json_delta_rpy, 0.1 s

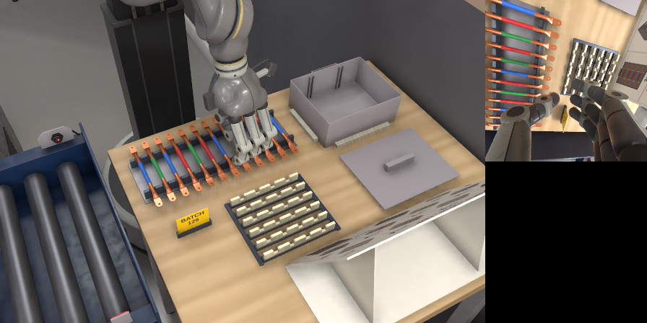R 621 -37 989, 17 3 -98, 97 16 18, 18, tips 0 -24 176, 30 17 178, 0 17 178, -30 17 178. Base. Camera 1222 -352 1714, -58 30 -75, 47 88 -1

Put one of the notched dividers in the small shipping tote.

{"arm": {"position": {"x": 6.2, "y": 7.8, "z": -11.0}, "rotation": {"roll": -0.3, "pitch": -0.6, "yaw": -2.4}, "grip": 0.06, "thumb": {"thumb_x": 0.0, "thumb_y": -1.9, "thumb_z": 2.9}, "index": {"index_x": 0.0, "index_y": 4.7, "index_z": 1.9}, "middle": {"middle_x": 0.0, "middle_y": 4.7, "middle_z": 1.9}, "ring": {"ring_x": 0.0, "ring_y": 4.7, "ring_z": 1.9}}}
